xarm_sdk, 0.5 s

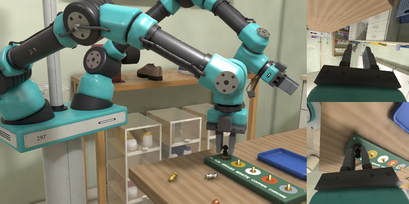R 742 55 47, 0 0 -100, 93 36 0, 19. L 760 455 157, 81 24 -54, -26 97 4, 31. Camera 1116 -614 335, -67 71 -22, 72 69 0
right.set_servo_cartesian([742.0, 55.0, 46.9, 179.9, 0.0, 111.2])
right.set_gripper_position(172)
left.set_servo_cartesian([760.2, 455.2, 157.4, 175.8, 57.2, -168.8])
left.set_gripper_position(280)

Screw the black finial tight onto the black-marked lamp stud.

right.set_servo_cartesian([742.1, 55.0, 47.0, 179.8, 0.1, 171.5])
left.set_servo_cartesian([760.1, 455.3, 157.5, 175.8, 57.2, -168.8])
